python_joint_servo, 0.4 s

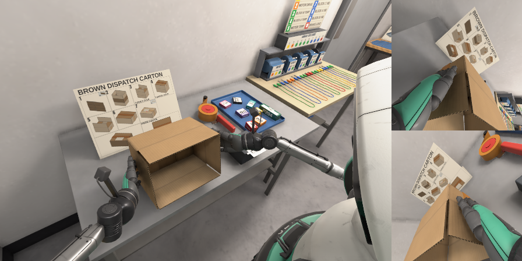R joints 2 45 -14 121 63 -36 90, 476 -108 177, 21 97 -13, 82 -24 -52, 31, tips 55 104 75, 27 144 96, 4 155 99, -18 146 97, -40 122 85. L joints 80 69 -107 120 165 11 19, 480 82 181, 19 -97 -12, -84 -23 50, 30, tips 55 -104 74, 27 -143 98, 4 -154 101, -18 -145 97, -39 -123 85. Torso joints 281. Base. Camera 103 228 692, 59 -46 -66, -56 -82 7
right.servo_j([0.029, 0.786, -0.240, 2.111, 1.092, -0.636, 1.577])
right.gripper.move(0.031)
right.move_thumb(0.055, 0.104, 0.075)
right.move_index(0.027, 0.144, 0.096)
right.move_middle(0.004, 0.155, 0.099)
right.move_ring(-0.018, 0.146, 0.097)
right.move_little(-0.040, 0.122, 0.085)
left.servo_j([1.403, 1.198, -1.859, 2.101, 2.886, 0.198, 0.338])
left.gripper.move(0.030)
left.move_thumb(0.055, -0.104, 0.074)
left.move_index(0.027, -0.143, 0.098)
left.move_middle(0.004, -0.154, 0.101)
left.move_ring(-0.018, -0.145, 0.097)
left.move_little(-0.039, -0.123, 0.085)
torso.move(0.281)
base.move(0.000, 0.000, 0.000)

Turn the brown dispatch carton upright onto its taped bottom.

right.servo_j([0.180, 0.812, -0.256, 2.080, 1.197, -0.845, 1.706])
right.gripper.move(0.016)
right.move_thumb(0.056, 0.104, 0.075)
right.move_index(0.027, 0.139, 0.101)
right.move_middle(0.004, 0.151, 0.105)
right.move_ring(-0.018, 0.144, 0.100)
right.move_little(-0.040, 0.123, 0.085)
left.servo_j([2.009, 1.020, -2.404, 2.073, 2.897, 0.112, 0.733])
left.gripper.move(0.015)
left.move_thumb(0.055, -0.103, 0.075)
left.move_index(0.028, -0.143, 0.097)
left.move_middle(0.005, -0.147, 0.109)
left.move_ring(-0.017, -0.143, 0.099)
left.move_little(-0.040, -0.123, 0.085)
